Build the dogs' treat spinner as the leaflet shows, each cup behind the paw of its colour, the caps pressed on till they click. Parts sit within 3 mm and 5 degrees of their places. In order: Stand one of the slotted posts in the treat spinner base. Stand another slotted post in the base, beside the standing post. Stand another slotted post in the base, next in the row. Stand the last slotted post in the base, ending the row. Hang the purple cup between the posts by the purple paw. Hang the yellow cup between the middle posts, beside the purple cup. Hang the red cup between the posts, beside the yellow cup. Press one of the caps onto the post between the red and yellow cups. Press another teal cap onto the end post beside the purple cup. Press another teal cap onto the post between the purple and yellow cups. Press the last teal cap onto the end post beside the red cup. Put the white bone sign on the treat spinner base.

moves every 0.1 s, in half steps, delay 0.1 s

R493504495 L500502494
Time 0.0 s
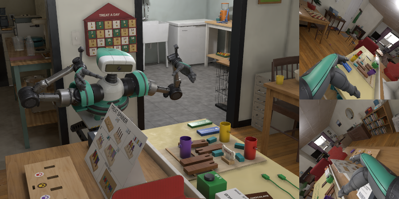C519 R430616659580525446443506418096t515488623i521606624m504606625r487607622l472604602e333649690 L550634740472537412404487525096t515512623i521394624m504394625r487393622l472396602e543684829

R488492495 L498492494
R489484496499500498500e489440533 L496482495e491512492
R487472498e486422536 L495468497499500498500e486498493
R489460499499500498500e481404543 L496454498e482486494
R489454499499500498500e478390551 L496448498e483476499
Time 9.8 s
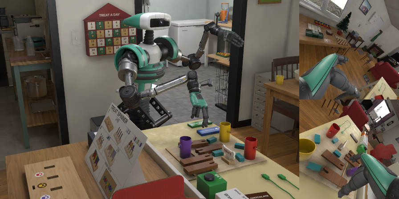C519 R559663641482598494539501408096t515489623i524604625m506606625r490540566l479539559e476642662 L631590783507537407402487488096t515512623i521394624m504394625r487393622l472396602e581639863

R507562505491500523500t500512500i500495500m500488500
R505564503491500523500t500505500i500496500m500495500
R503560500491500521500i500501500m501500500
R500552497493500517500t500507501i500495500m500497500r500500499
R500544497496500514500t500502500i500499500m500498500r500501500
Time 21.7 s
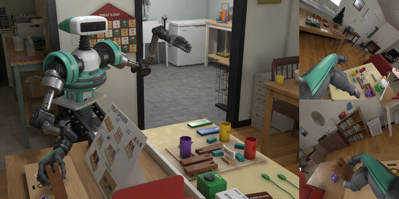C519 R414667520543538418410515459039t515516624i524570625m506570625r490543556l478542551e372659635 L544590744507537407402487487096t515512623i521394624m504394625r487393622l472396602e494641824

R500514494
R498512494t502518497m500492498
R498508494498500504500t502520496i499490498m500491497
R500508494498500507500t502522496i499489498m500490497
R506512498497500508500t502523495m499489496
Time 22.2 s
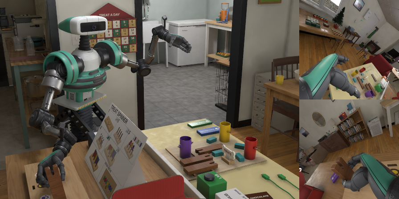C519 R413669519543538418410513459039t515516624i524570625m507570625r490543556l478542551e372659636 L544590744507537407402487487096t515512623i521394624m504394625r487393622l472396602e494641824

R513516500496500511500m499489497
R515522503495500512500i498489497
R516524500495500512500
R513526500497500508500
R511522498498500504500
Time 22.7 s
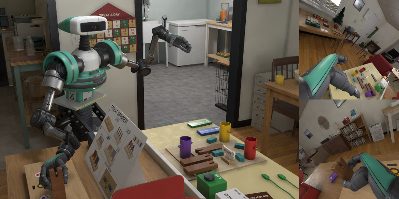C519 R415672520539538416409502458038t515516624i523570625m506570625r490543556l478542551e373660636 L544590744507537407402487487096t515512623i521394624m504394625r487393622l472396602e494641824

R509520498
R505516496
hold
hold
R503508497t502518497i499491498m500492497
R503506497t501506499i500497499m500497499
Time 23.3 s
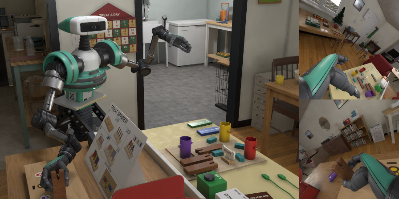C519 R415674520539538416409501458038t515517624i523570625m506570625r490543556l478542551e374661637 L544590744507537407402487487096t515512623i521394624m504394625r487393622l472396602e494641824

R503506497t500499500i500501500m500501500
R503504500t500499500i500501500m500501500
R498494513t500498500i500502500m500502500
R489482528501500502500t500498500i500502500m500502500
R483466536504496507500t500495500i500507500m500507500r500499501l500499501e419498525
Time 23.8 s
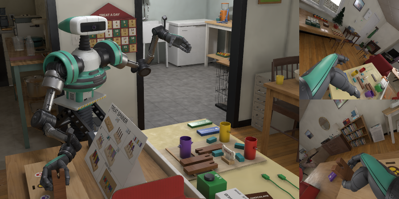C519 R415674522539538416409501458043t515514624i523572625m506572626r490543556l478542551e373661638 L544590744507537407402487487096t515512623i521394624m504394625r487393622l472396602e494641824

R482456537506490513500t500491500i500512500m500512500r500498504l500500503e411486519
R490446525511484522500t500495500r500499503l500498505e416472509
R498440513514480528500t500498500r500499507l500499503e429462498
R504430502513478531500t500501500r500499505l501497504e440454489
R509428495513478531500r500499505l501499503e449450484
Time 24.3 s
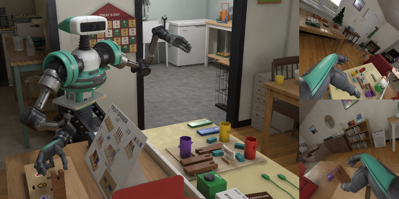C519 R411661530541549423414492449062t515507624i524584625m506584625r490541560l478540555e359657638 L544590744507537407402487487096t515512623i521394624m504394625r487393622l472396602e493641824

R513422491515476529500l501499503e460446479
R516420488516476531500r500500502e469442476
R517420486516476531500l500500501e478440477
R520420483515478529500e483436478
R524420482515476529500e489434478
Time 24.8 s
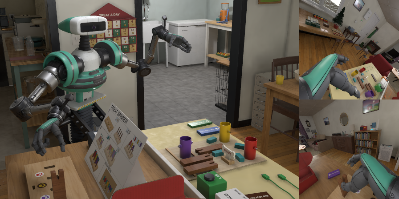C519 R412642530538569439430478432062t515508624i524585625m506585625r490540566l479539559e354640629 L544590744507537407402487487096t515512623i521394624m504394625r487393622l472396602e494641824

R528422484515476529500e486420481
R528428484514476528500e487412485
R527434482512478526500e491416492
R524444485510482523500
R521454487509486519500
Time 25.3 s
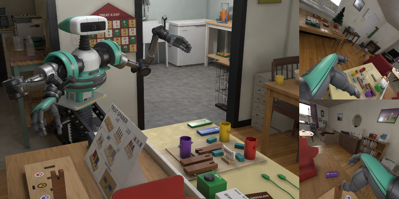C519 R412623527529584454451472418062t515508624i524585625m506585625r490540566l479539559e352610622 L544590744507537407402487487096t515512623i521394624m504394625r487393622l472396602e494641824

R516476488508490512500
hold
hold
hold
R512500490498500501500
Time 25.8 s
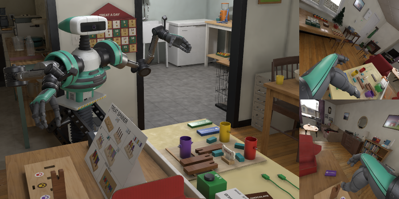C519 R413618527524589460459472413062t515508624i524585625m506585625r490540566l479539559e354600622 L544590744507537407402487487096t515512623i521394624m504394625r487393622l472396602e493641824

hold
B501502500
B505506502
B511513504
B517521506
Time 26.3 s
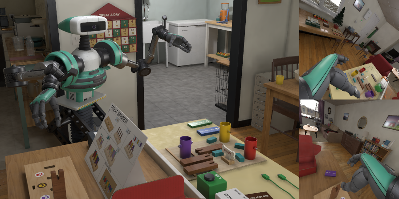C519 R413618527524588460459472413062t515508624i524585625m506585625r490540566l479539559e355600622 L545589745507537408402487487096t515512623i521394624m504394625r487393622l472396602e494641824

B522529507
B526535509
B531541510
B535546512
B539551513
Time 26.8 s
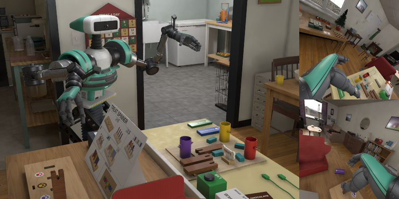C519 R437618535525588460461472412062t515508624i524585625m506585625r490540566l479539559e376600628 L563590756510537408402487484096t515512623i521394624m504394625r487393622l472396602e510641834

B541554514
B543557514
B545558515
B545559516
R484518472 B545558515
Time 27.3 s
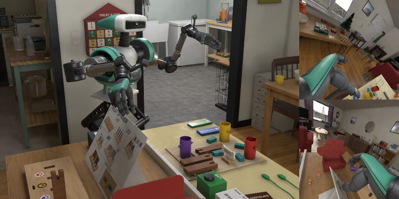C519 R484615553526588461466470411062t515508624i524585625m506585625r490540566l479539559e414603640 L598592780514536408403485479096t515512623i521394624m504394625r487393622l472396602e538640853

R498514483 B543557515
B542556515
B540554515
L503498495 B538550513
B534545511
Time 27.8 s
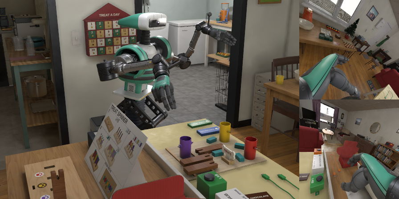C519 R525617569529588463471471409062t515508624i524585625m506585625r490540566l479539559e452605655 L627590802519537409404486474096t515512623i521394624m504394625r487393622l472396602e566639874

B530539510
B525532508
B520525507
B514519505
B508512503
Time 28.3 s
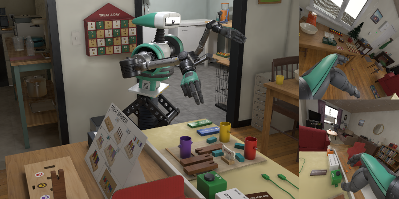C519 R553617582530588464474471408062t515508624i524585625m506585625r490540566l479539559e477605665 L647590819522537410405486471096t515512623i521394624m504394625r487393622l472396602e583639888

hold
hold
L500496487
hold
hold
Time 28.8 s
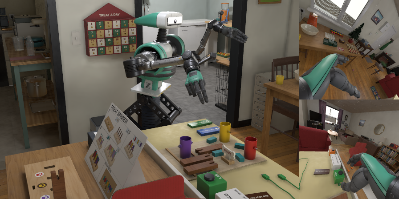C519 R556617584531588464474471408062t515508624i524585625m506585625r490540566l479539559e481605667 L648590821523537410405487471096t515512623i521394624m504394625r487393622l472396602e586639891

hold
hold
hold
hold
hold
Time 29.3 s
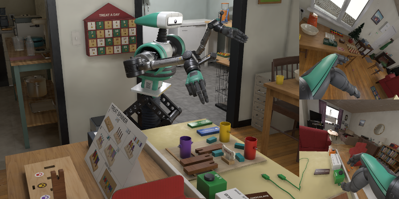C519 R557617584530588464474471408062t515508624i524585625m506585625r490540566l479539559e481605667 L649590821523537410405487471096t515512623i521394624m504394625r487393622l472396602e586639891

L505500493
R508510491
R499524480504498507500
R487550466506496513500
R476580454508494522500
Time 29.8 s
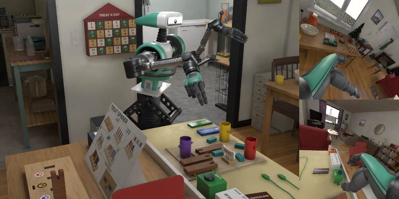C519 R555619582528589465476471407062t515508624i524585625m506585625r490540566l479539559e481605667 L649590821523537410405487471096t515512623i521394624m504394625r487393622l472396602e586639891

R439688457524492556500e508608503
R462648453518488542500e534638502
R510620460519478531500e549618505
R522608468518472532500e544558505
R524640488520466544500e534540505
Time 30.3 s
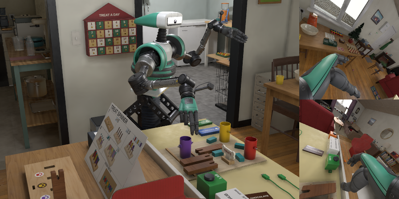C519 R545649575503598480495480402062t515508624i524585625m506585625r490540566l479539559e488625667 L649590820523537410405487471096t515512623i521394624m504394625r487393622l472396602e586639891

R538634499518462545500
R549610502513462542500
R554586504509462537500
R548560503505468530500
R538538499504478520500
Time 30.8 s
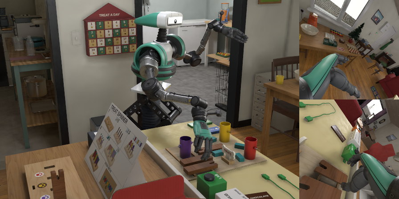C519 R554677579472595487533497406062t515508624i524585625m506585625r490540566l479539559e505634669 L649590821523537410405487471096t515512623i521394624m504394625r487393622l472396602e586639891

R523520493502488511500
R512510490
hold
hold
hold
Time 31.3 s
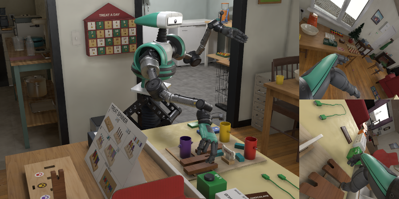C519 R558679581466593486541501409062t515508624i524585625m506585625r490540566l479539559e511635670 L649590821523537410405487471096t515512623i521394624m504394625r487393622l472396602e586639891

hold
hold
R503506485
hold
R503506485
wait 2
R507516486t500501500
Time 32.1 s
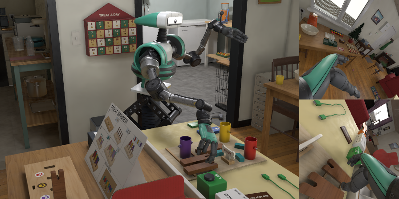C519 R558679580466593486541501409062t515508624i524585625m506585625r490540566l479539559e510635670 L649590821523537410405487471096t515512623i521394624m504394625r487393622l472396602e586639891

R508526485501502502500t501507500i500497500m500497499r500500499
R505538485t500503500i500498500m500498500r499500500
R503540482t500506500i500497500m500497500r500500499
R499544480t501514498i500493499m500493499r500500498l500501498
R499540480t500499500i500499500m500499500r500500501l500500501
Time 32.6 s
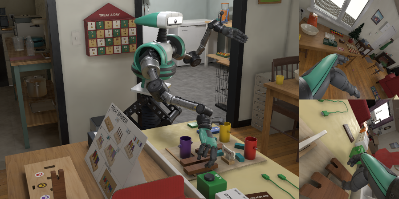C519 R557686580465593486540502408054t515514624i523582625m506582625r490540566l479539559e513636671 L649590821523537410405487471096t515512623i521394624m504394625r487393622l472396602e586639891

R500536482r500500501
R501528483t500491501
R501522480
hold
hold
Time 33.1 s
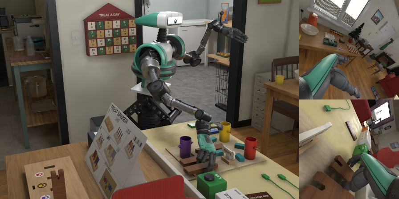C519 R556691580465593486540502408055t515512624i524581625m506582625r490540566l478539560e514638672 L649590821523537410405487471096t515512623i521394624m504394625r487393622l472396602e586639891

hold
Rt500506500i500495500m500495500
hold
Rt500506500i500495500m500495500
Rt500505500i500495500m500495500
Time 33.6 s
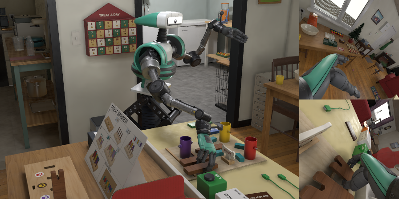C519 R556691580465593486540501408047t515516624i524577625m506577625r490540566l478539560e514638672 L649590821523537410405487471096t515512623i521394624m504394625r487393622l472396602e586639891

Ri500495500m500495500
Rt500504500i500495500m500495500
Ri500498499m500499499l501500499
Rt501513498i499495499m500496499r500500498l501501498
Rt502522495i499491498m500492497r500500497l501500497
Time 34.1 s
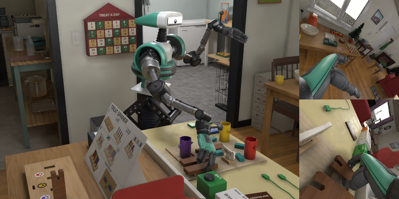C519 R556691580465593486540501408041t515517625i524574625m506574625r490540566l479539560e514638672 L649590821523537410405487471096t515512623i521394624m504394625r487393622l472396602e586639891

Rt502524494i499490498m500490497
R505504485t502523494i499487497m499488496r500500497l501500497
R505498485m499488497r500500497
R504486483l501500497
R504476483i499487498r500500497l500500498
